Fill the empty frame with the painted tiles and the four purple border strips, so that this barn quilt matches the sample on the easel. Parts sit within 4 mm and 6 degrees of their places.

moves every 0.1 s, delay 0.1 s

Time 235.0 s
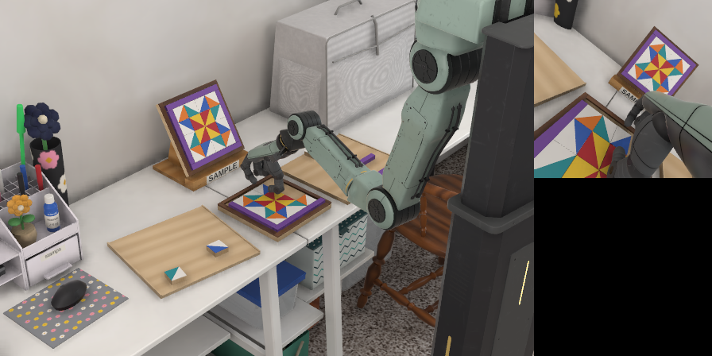C531 R499805742500600500426500567028t522524629i522588631m508553579r487550571e574762656

R488492475500502500500t500501500m500500507r500498507
R483495462500503500500m500499506r500500505
R478496452500503500500m500499505r500500503
R475498447499503500500m500500503r500500502
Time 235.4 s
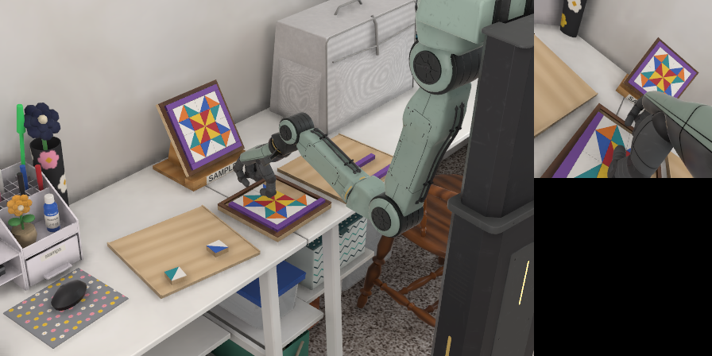C531 R493802729500600500428500570026t522525629i522588630m508552587r487549578e575764651

R474500445499504500500
R474502443500504500500m500500501
R474504443500504500500
R475506445499503500500
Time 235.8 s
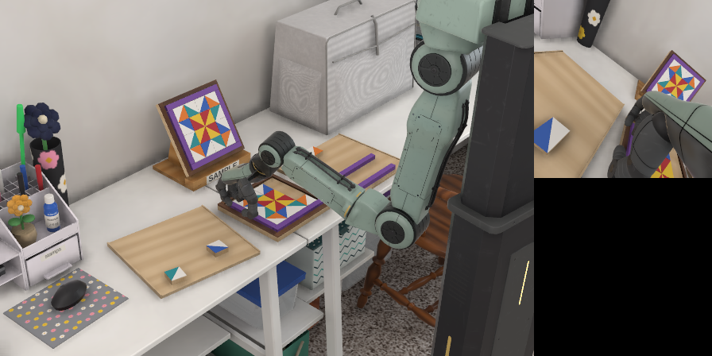C531 R482803704500600501433499574026t522525629i522588630m508552589r487548580e578765642

R476509448499503500500
R480510457499503500500
R485509468499502501500
R491507481
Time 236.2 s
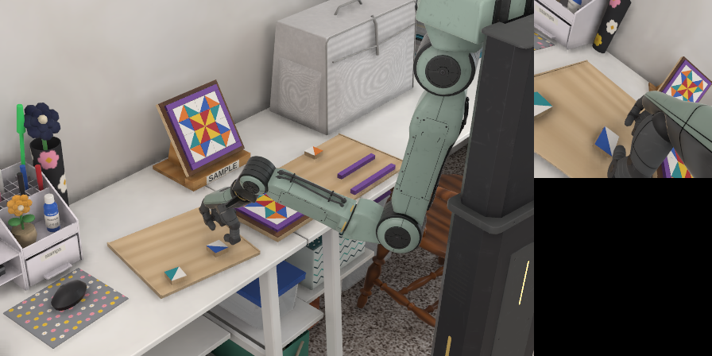C531 R472807681500600501437499577026t522525629i522588630m508552589r487548580e576765638

R496505491499500500500
R498502497
hold
hold
